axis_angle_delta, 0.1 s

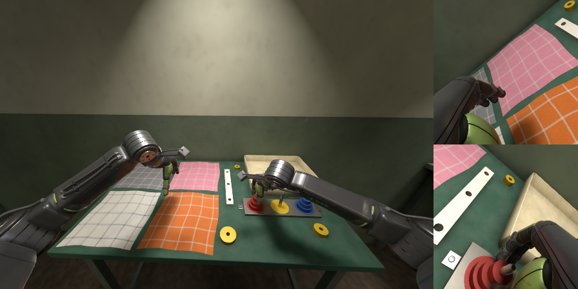R 557 -144 863, 0 1 -100, 100 0 0, 25, tips 15 25 124, 24 65 125, 6 65 125, -10 43 56, -22 42 51. L 534 190 952, 0 0 -100, -100 0 0, 96, tips 15 12 123, 21 -106 124, 4 -106 125, -13 -107 122, -28 -104 102. Base. Camera 115 4 1310, 90 3 -44, 4 -100 0

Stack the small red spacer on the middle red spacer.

right position: 0.0 0.0 -0.5; gripper: 1.0; thumb: 0.1 1.3 -0.3; index: -0.1 -0.7 -0.2; middle: 0.0 -0.4 -0.1; ring: 0.0 0.0 0.0; little: 0.0 0.0 0.0
left position: 0.0 0.0 0.0; rotation: -0.98 0.19 -0.05 0.1
base: 0.0 0.0 0.0
